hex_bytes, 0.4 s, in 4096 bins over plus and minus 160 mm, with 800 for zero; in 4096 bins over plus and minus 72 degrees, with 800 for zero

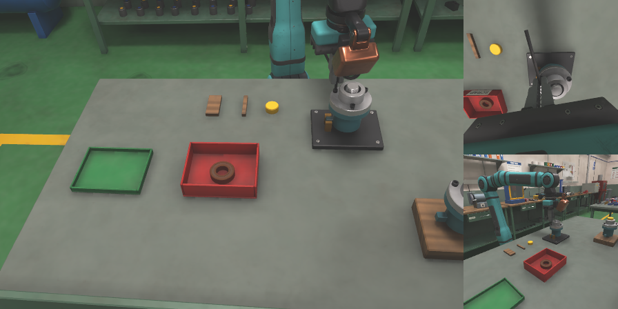R 180 527 702, 0 100 0, 99 0 12, 4. Camera 662, -5 73 68, 100 7 0

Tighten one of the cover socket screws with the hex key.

7EC81F802809807D10FF1
